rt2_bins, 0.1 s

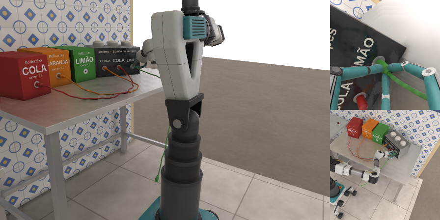R 668 -616 886, 72 -45 -54, -46 29 -84, 10, tips 0 -11 197, 10 6 199, -8 6 199. Base. Camera -330 767 1178, 45 -83 -33, -87 -49 4

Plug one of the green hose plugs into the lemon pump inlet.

0 130 128 128 128 128 128 255 128 128 128 128 128 128 128 128 128 128 128 128
